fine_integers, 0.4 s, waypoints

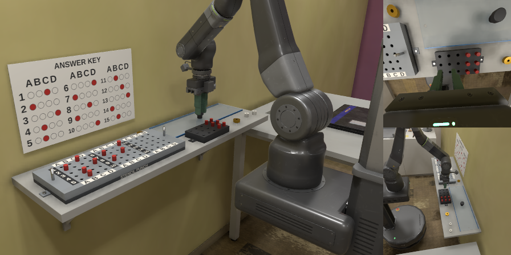R 484 -116 105, 0 1 -100, -1 -100 -1, 21. Base. Camera -270 814 498, 61 -71 -36, -76 -65 1
48415,-11638,10482,-31346,101,-29,2150,0,0,0

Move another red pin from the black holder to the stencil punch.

47948,-18287,6888,-31402,111,-12,2150,3,0,0
